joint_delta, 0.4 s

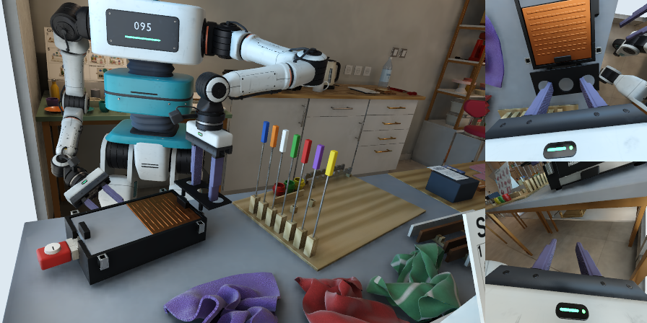R joints -27 12 -11 94 -93 46 -74, 298 -33 676, 42 82 -39, 71 -56 -43, 50. L joints 81 51 -95 111 -100 81 10, 420 217 855, 1 0 -100, -78 -62 -1, 66. Torso joints 375. Base. Camera 1137 244 1241, -92 8 -38, 4 99 11

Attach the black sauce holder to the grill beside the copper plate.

L490498495494490490499490
